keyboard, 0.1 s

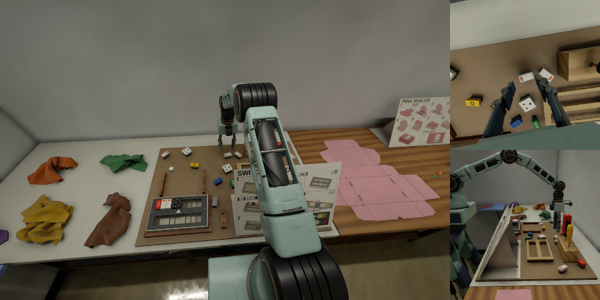R 12 678 666, 0 100 0, 98 0 19, 53. Base. Camera 780, 0 73 69, 100 0 0

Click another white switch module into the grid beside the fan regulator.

> f1 w1
